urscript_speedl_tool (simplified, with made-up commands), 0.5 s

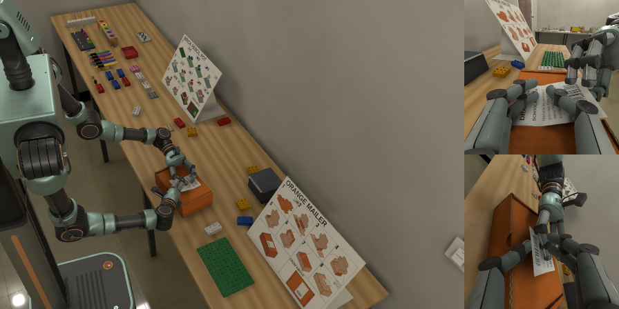R -146 1291 1161, 9 27 96, 50 -84 19, 22, tips 0 -22 145, 12 17 146, -12 17 147. L -97 1306 1198, 57 27 -78, -81 1 -58, 11, tips 0 16 146, 12 -14 146, -12 -11 146. Base. Camera 2158, 4 69 72, 100 -6 0

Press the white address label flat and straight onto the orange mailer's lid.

right: speedl(in_tool([0.000, 0.000, 0.000, 0.00, 0.00, 0.00]), a=5)
right: rq_move(212)
right: set_thumb([0.000, 0.004, 0.003])
right: set_index([0.000, 0.000, 0.000])
right: set_middle([0.000, 0.000, 0.000])
left: speedl(in_tool([0.000, 0.000, 0.000, 0.00, 0.00, 0.00]), a=5)
left: rq_move(214)
left: set_thumb([0.000, 0.000, 0.000])
left: set_index([0.000, 0.000, 0.000])
left: set_middle([0.000, -0.005, 0.001])
set_base([0.000, 0.000, 0.000])
